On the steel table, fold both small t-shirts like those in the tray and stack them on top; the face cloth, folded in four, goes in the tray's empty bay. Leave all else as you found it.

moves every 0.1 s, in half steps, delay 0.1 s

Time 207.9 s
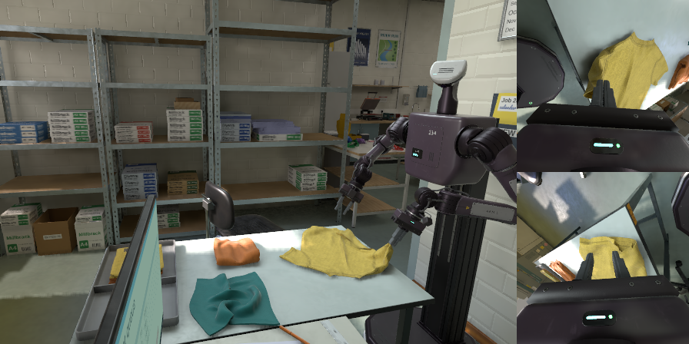C514 R600646630451585482585543470034e677573709 L628644540453588503412453505000e741605515

R450508492478516476500 L502500499
R446514492478516476500e431530480
R437516491479516478500e434530475
R433518490480516480500
R432518488480516480500
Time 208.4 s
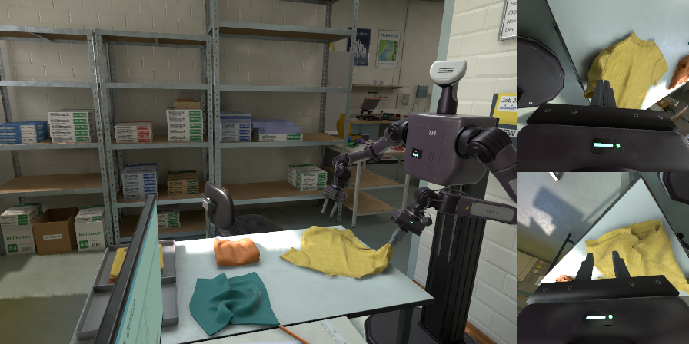C514 R581650628467589469584514448034e659587701 L628644540454588503412453505000e741605515

R438518488482514481500
R447516487486510486500
R459512492490508491500
R475506494494506494500
R488502496
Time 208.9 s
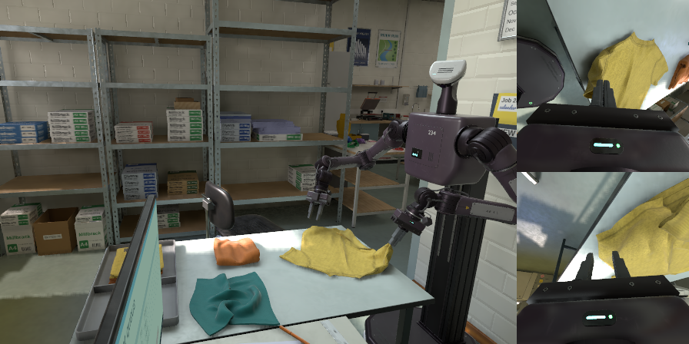C514 R567654626475588461579496439034e648594693 L628644540454589503412453505000e741605515

hold
R500500500500500500500
R502498499
hold
R502498499502500499500
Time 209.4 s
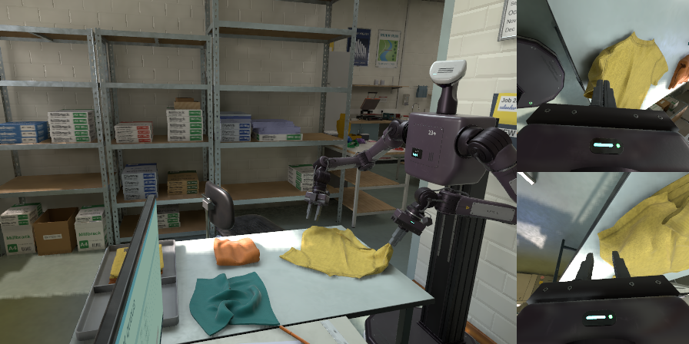C514 R567655626475588460579495439034e647594692 L628644540454588503412453505000e741605515

R501498497506500498500
R500502494509502495500
R500506489516502490500
R502508489522500486500e442494470
R502510489526500484500e430486466
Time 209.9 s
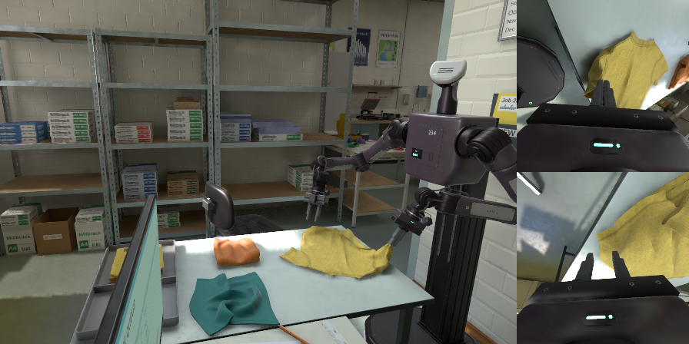C514 R566656624480593469579496438034e642595689 L628644540453588503412453505000e741605515

R504512492528500483500e430482459
R504512492526500484500e426470461
R503514497524502485500e425452470
R503520501523502487500e436456470
R501522502517500489500e455472470
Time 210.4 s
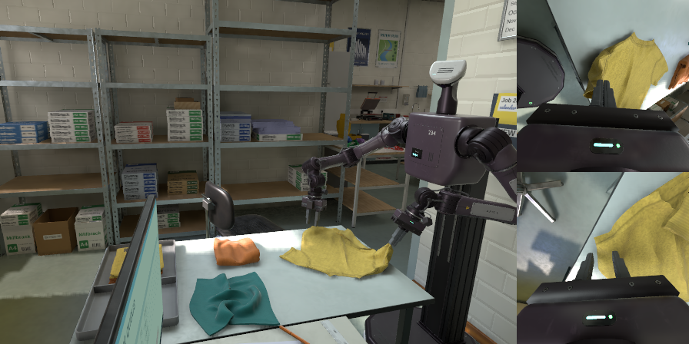C514 R566661623496600495578500437034e619585679 L628644540453588503412453505000e741605514

R503524501511500494500e473488473
R503522501506500498500e486494484
R504518501502500499500e492496490
R502512499e494496494
R502508499500500500500e494496496
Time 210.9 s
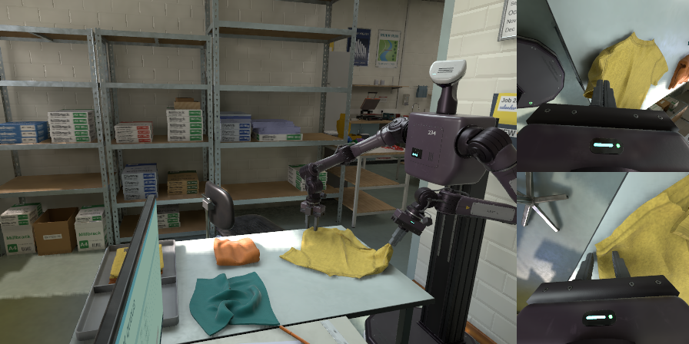C514 R566666623500600500578500437034e616583675 L628644540453588503412453505000e741605514

R502504499e495496498
R502502499e497498497
Re497500497
hold
hold
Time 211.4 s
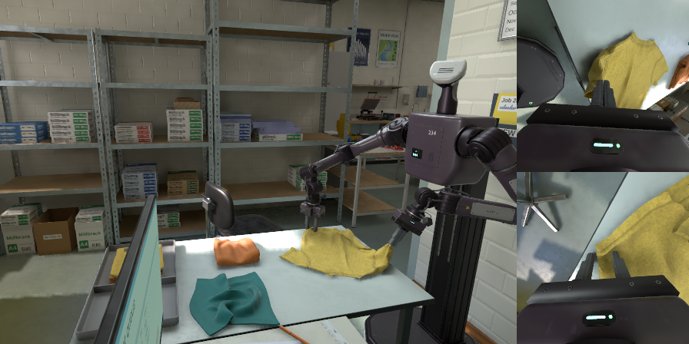C514 R566667623500600500578500437034e615582675 L628644540453588503412453505000e741605514

R502502499500500500497
hold
hold
hold
R503502501501500502497
hold
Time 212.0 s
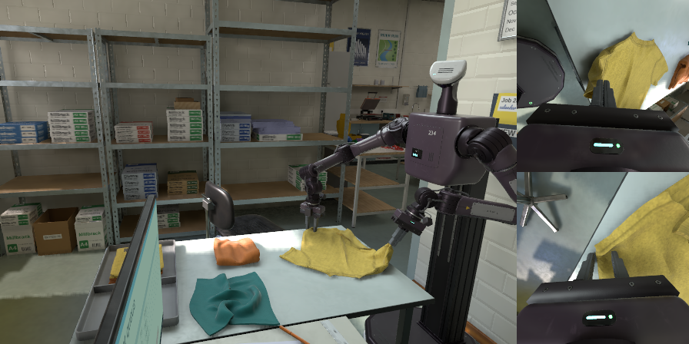C514 R566667623500600500578500437029e615582675 L628644540453588503412453505000e741605515

R503502501500500500497
hold
R502502499500500500497
hold
R503502501503500501497
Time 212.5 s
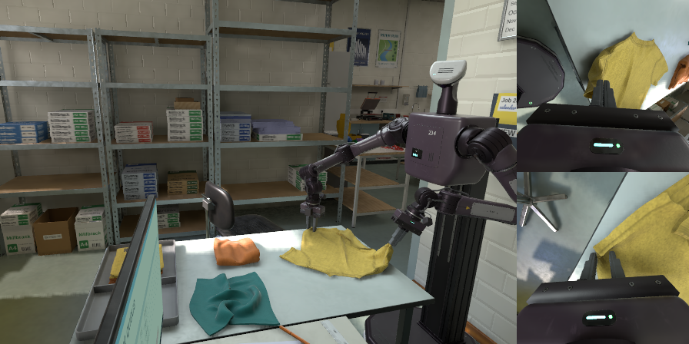C514 R566667623501600500578499437023e615582675 L628644540453588503412453505000e741605515

hold
R503502501500500500497
hold
R503502501501500502497
hold
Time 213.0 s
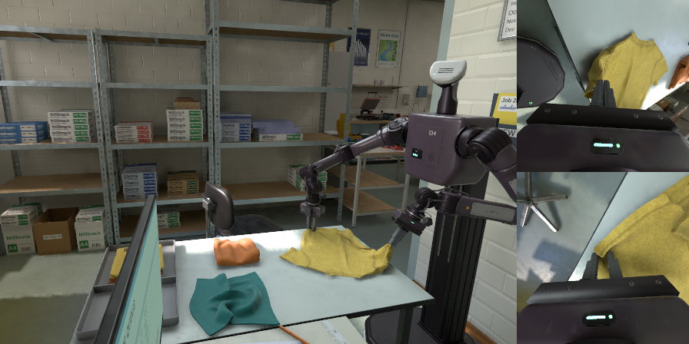C514 R566667623500600500578500437015e615582675 L628644540453588503412453505000e741605515

R503502501500500500497
hold
R503502501500500500497
hold
R503502501501500502497
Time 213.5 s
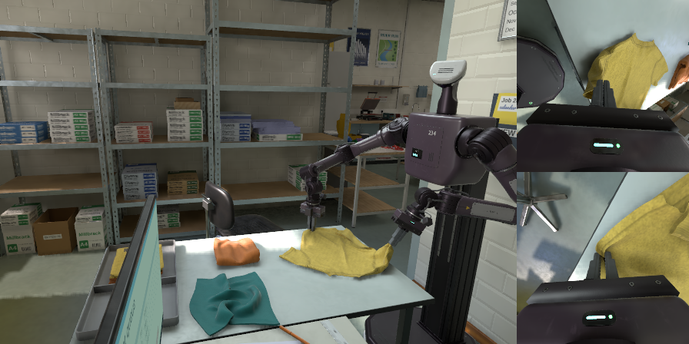C514 R566667623500600500578500437008e615582675 L628644540453588503412453505000e741605515

hold
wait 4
R501498502
R500496500502498499500e492490496
R500490500500496500500e491486499
R499482498500494500500e492484501
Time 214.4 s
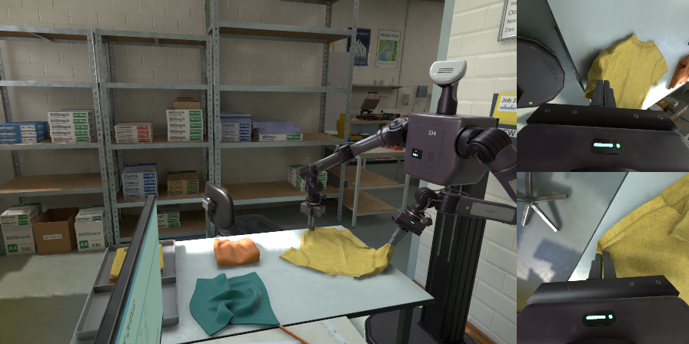C514 R566667623500600500578500438003e614580676 L628644540453588503412453505000e741605514

R497476497500492500500e487478498
R494474496500490500500e484474497
R492472495501488502500e483474495
R489470493501486502500e481468494
R483470489503484503500e478468487
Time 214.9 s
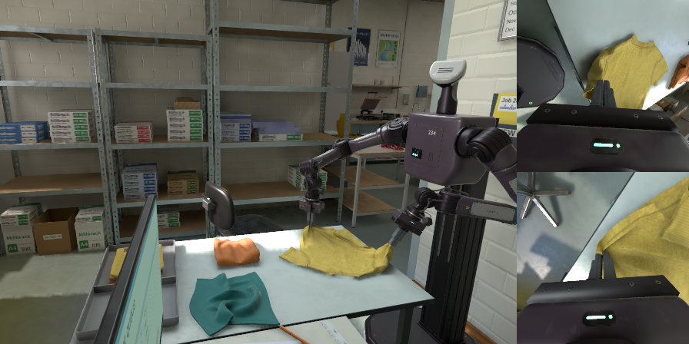C514 R564660622499600500584501445003e610572676 L628644540454588503412453505000e741605514

R477470483505480507500e478472480
R475474477505478509500e479474478
R472476476503480509500e479472478
R473480478503480509500e479468478
R476484481504480511500e485476482
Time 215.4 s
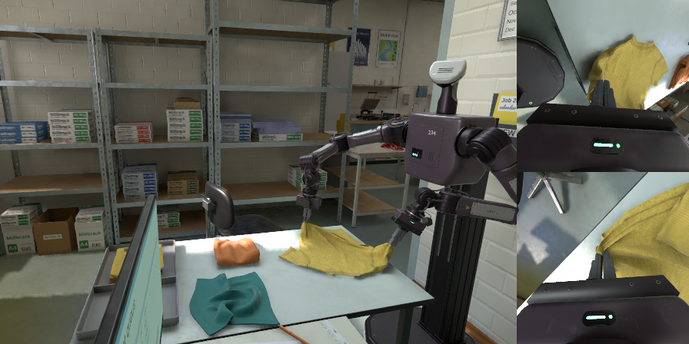C514 R558654618493600503592507461003e605566672 L628644540454588503412453505000e741605514

R477488485504480511500e491484488
R480492486502480512500
R485494488502484510500
R488494490502488510500
R491496493502492506500
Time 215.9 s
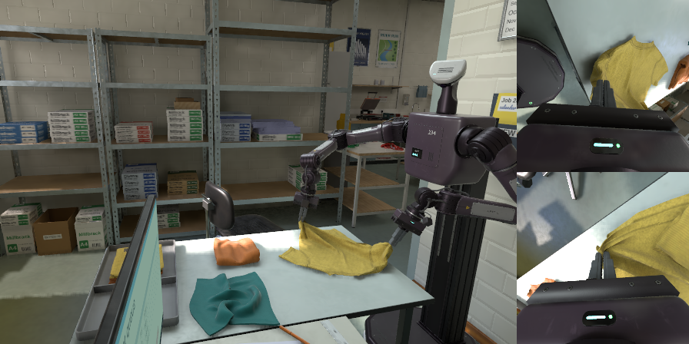C514 R551651613483598504596518478003e603562669 L628644540453588503412453505000e741605514

R497498497501496504500
R499498498
hold
hold
hold
R503498501500498500500
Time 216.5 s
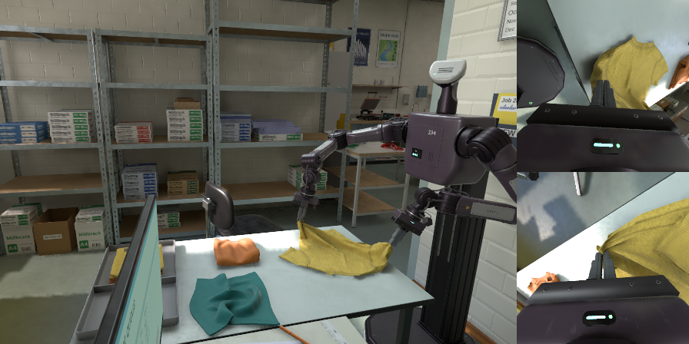C514 R550651612479598504596521482003e603562668 L628644540454588503412453505000e741605514

hold
hold
R504492501501504504500
R507484502501510508500
R512474504502514512500
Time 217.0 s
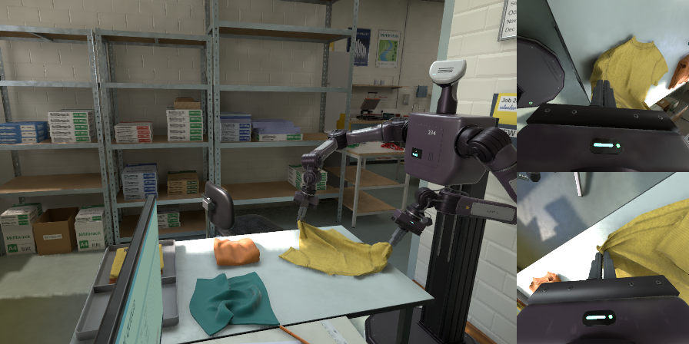C514 R550649613477597505595524480003e603561670 L628644540454588503412453505000e741605514

R517466505504518516500
R521464505504520518500e497480503
R524468506505520515500e492472496
R528470507507520512500e490472489
R530474506506518511500e490474489
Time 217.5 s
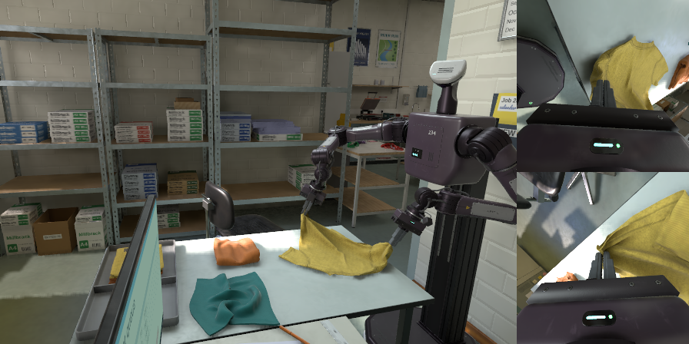C514 R556641614465592515585538464003e602556671 L628644540453588503412453505000e741605514

R523480504503514508500e492478490
R517486505502510506500e495486491
Re497492491
hold
hold
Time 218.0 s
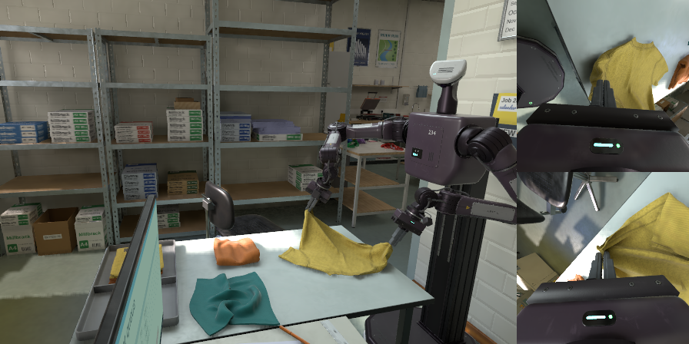C514 R559638615462591519581543459003e601552669 L628644540453588503412453505000e741605514

hold
hold
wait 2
R500500500 L503500501499498503500
R498502501499498498500e498492501
R496506499499494496500e498484501 L504502501500498500500
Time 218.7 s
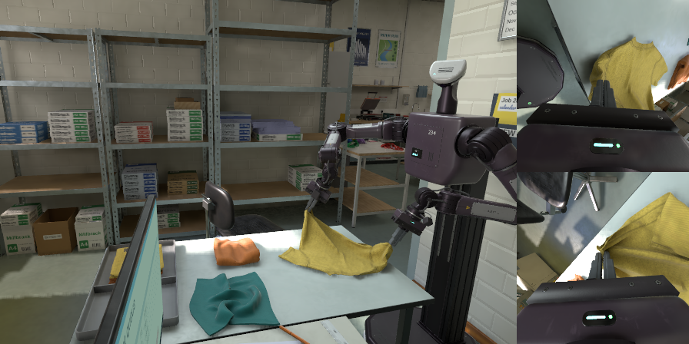C514 R559638615463591519581542459003e601552669 L628644540453588502412452505000e740604509

R490510502498490494500e501492504 L506504506
R486514503497486491500e503498509 L508506510500496500500
R482520502496484489500 L510508509500494500500
R477524502495480487500 L510510509
R480526503495480487500 L512510510500496500500
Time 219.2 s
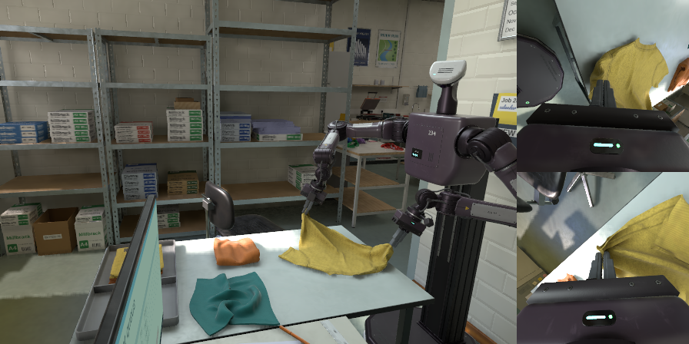C514 R554644615470595511590532470003e602551671 L630646542453588501412453501000e734602496

R481526505495480487500 L515512512500494500500
R479528506495482487500 L515512512500494500500
R476532504497484486500 L516512514502494499500
R477534506497484486500 L519514512501494497500
R479532507498484488500 L520516514499494498500
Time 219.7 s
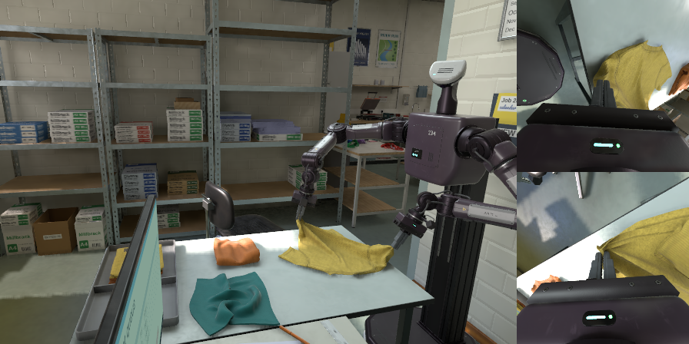C514 R547652617482598504597519485003e601554669 L634650544454589499411454496000e720597481

R481530507498486488500 L519514512499494498500
R482528504498488490500 L517514513499496498500
R488526502499490492500 L519514512499496498500
R491524503499492492500 L517512511499496498500
R491522503500494494500 L515510512501496497500
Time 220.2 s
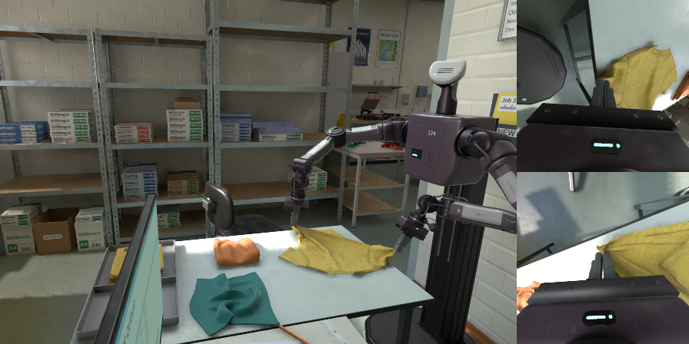C514 R543661618492600500600508496003e599558661 L638654546455589496411455492000e704595475

R494520502501494496500 L514510510e486508509
R496516501501494496500 L514510510499498498500
R498510501 L509506507
R500508500499498498500 L508504505
R502506499499498498500 L506502504500498500500
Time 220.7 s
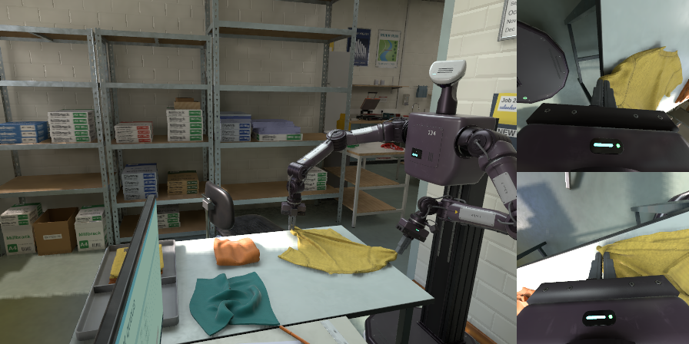C514 R541665618496600500600504500003e598561656 L640657548456590495411456490000e700596476

R501502502 L506500504
R503500501502498499500
hold
R503498501500500500500
hold
